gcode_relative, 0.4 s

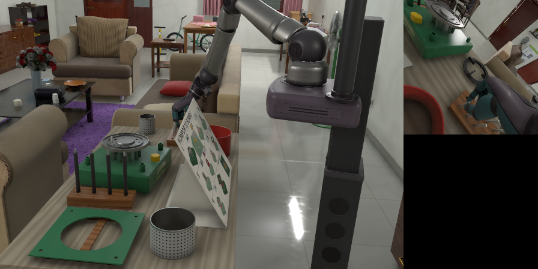R 550 -219 85, 0 0 -100, 85 52 0, 0, tips 15 38 124, 16 56 126, 6 43 68, -10 40 61, -21 40 55. Base. Camera -37 1343 666, 29 -89 -35, -95 -31 3

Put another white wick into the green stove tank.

G91 G1 X8.8 Y23.8 Z56.4 A0.1 B-0.3 C2.0 S0.0
M100 (middle) 0.1 0.1 -1.4
M100 (ring) 0.1 0.4 -1.0
M100 (little) -0.6 0.8 -2.3
